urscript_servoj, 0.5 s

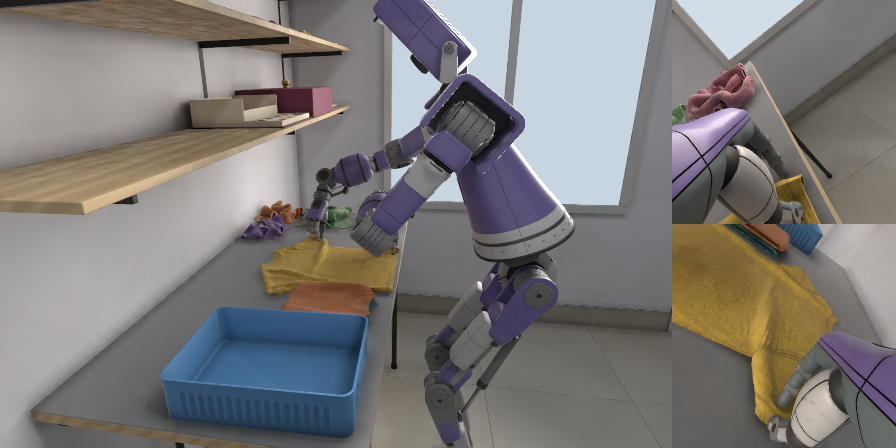R joints 69 47 -58 59 106 -64 -85, 518 -289 16, 0 0 -100, 23 97 0, 3, tips 16 34 122, 17 61 123, 6 43 72, -10 41 64. L joints 62 4 -90 99 39 -57 0, 237 -209 16, -1 0 -100, 4 100 0, 16, tips 15 -25 124, 15 -69 126, 6 -43 74, -10 -40 66. Torso joints 452. Base. Camera 130 1168 569, 21 -93 -32, -98 -21 -3
servoj([1.2128, 0.8131, -1.0205, 1.0222, 1.8430, -1.1182, -1.4764]) # right
rq_move(248) # right
set_thumb([0.016, 0.034, 0.122]) # right
set_index([0.017, 0.061, 0.123]) # right
set_middle([0.006, 0.043, 0.072]) # right
set_ring([-0.010, 0.041, 0.064]) # right
servoj([1.0884, 0.0675, -1.5678, 1.7227, 0.6804, -0.9910, 0.0075]) # left
rq_move(212) # left
set_thumb([0.015, -0.025, 0.124]) # left
set_index([0.015, -0.069, 0.126]) # left
set_middle([0.006, -0.043, 0.074]) # left
set_ring([-0.010, -0.040, 0.066]) # left
set_torso([0.452])
set_base([0.000, 0.000, 0.0000])

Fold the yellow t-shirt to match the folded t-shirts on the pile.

servoj([1.2132, 0.8126, -1.0205, 1.0214, 1.8429, -1.1185, -1.4768]) # right
rq_move(255) # right
set_thumb([0.016, 0.044, 0.120]) # right
set_index([0.017, 0.051, 0.121]) # right
set_middle([0.006, 0.043, 0.066]) # right
set_ring([-0.010, 0.042, 0.058]) # right
servoj([1.0874, 0.0686, -1.5686, 1.7202, 0.6801, -0.9878, 0.0056]) # left
rq_move(255) # left
set_thumb([0.016, -0.041, 0.120]) # left
set_index([0.017, -0.052, 0.121]) # left
set_middle([0.006, -0.043, 0.071]) # left
set_ring([-0.010, -0.040, 0.063]) # left
